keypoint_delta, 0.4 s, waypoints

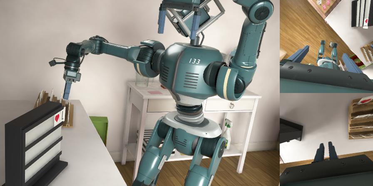R -282 437 1339, -11 98 -19, -29 15 95, 15. L 127 81 1025, 0 100 0, -79 0 61, 110. Base. Camera 637, 3 28 96, 99 -11 0

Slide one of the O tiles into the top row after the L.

R466516571477510555532499560 L500500500 B500500500
